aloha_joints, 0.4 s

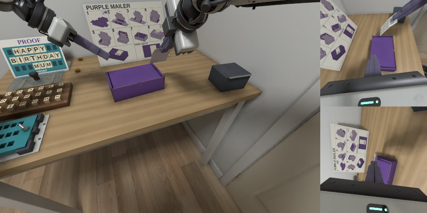R joints 126 18 -112 90 -95 47 -35, 627 23 175, 69 33 -64, -58 -28 -76, 0. L joints 105 56 -88 80 -64 66 -28, 615 242 148, 44 -55 -71, -78 -63 0, 0. Torso joints 212. Base. Head 4 44. Camera 152 5 345, 72 5 -70, 7 -100 0
[1.834, 0.981, -1.531, 1.402, -1.117, 1.144, -0.482, 0.00, 2.204, 0.314, -1.953, 1.563, -1.652, 0.812, -0.609, 0.00, 0.212, 0.000, 0.000, 0.000, 0.068, 0.769]

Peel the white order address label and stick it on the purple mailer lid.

[1.835, 0.981, -1.530, 1.400, -1.116, 1.146, -0.483, 0.00, 2.157, 0.086, -1.915, 1.372, -1.634, 0.819, -0.593, 0.00, 0.211, 0.000, 0.000, 0.000, 0.070, 0.769]
